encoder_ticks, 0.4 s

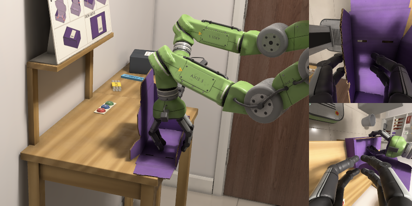R joints 14 -7 64 37 93 -132 -51, 502 -130 931, -3 71 -70, -4 70 71, 2, tips 18 -10 146, 18 8 147, -18 8 146, -18 -10 146. L joints -18 4 28 70 62 -142 -102, 454 47 843, -15 -6 -99, 99 4 -16, 48, tips 18 32 146, 18 -33 147, -18 -32 147, -18 33 147. Torso joints 764. Base. Camera 188 1383 1498, 22 -90 -36, -96 -26 6
2209,1966,2776,2473,3108,541,1468,2,18,-10,146,18,8,147,-18,8,146,-18,-10,146,1843,2090,2370,2849,2750,432,886,48,18,32,146,18,-33,147,-18,-32,147,-18,33,147,764,0,0,2048

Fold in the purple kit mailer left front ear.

2213,1974,2773,2464,3112,532,1468,0,18,-6,146,18,5,147,-18,9,146,-18,-6,146,1853,2107,2346,2823,2758,449,862,55,17,46,149,18,-26,146,-18,-29,146,-18,34,147,763,0,0,2048
